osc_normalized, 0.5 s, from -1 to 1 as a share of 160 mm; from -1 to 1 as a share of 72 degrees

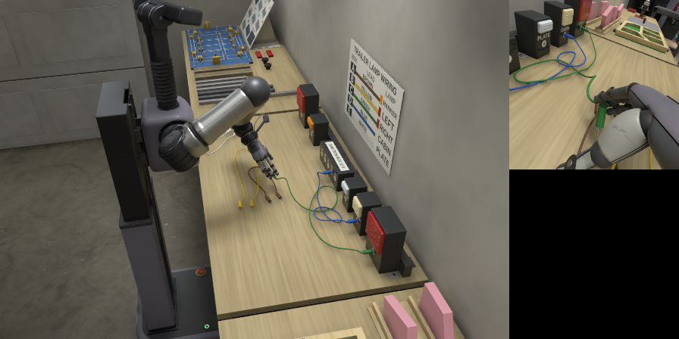R 383 4 892, 54 -3 -84, -5 -100 0, 81, tips 12 -11 103, 18 90 104, 3 90 106, -11 90 102. Base. Camera 112 -1310 1845, 12 80 -59, 98 -18 -4

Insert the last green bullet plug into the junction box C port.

[0.046, 0.021, -0.017, 0.001, 0.025, 0.000, -1.00, 0.000, 0.000, 0.000, 0.000, 0.000, 0.000, 0.000, 0.000, 0.000, 0.000, 0.000, 0.000, 0.000, 0.000, 0.000]
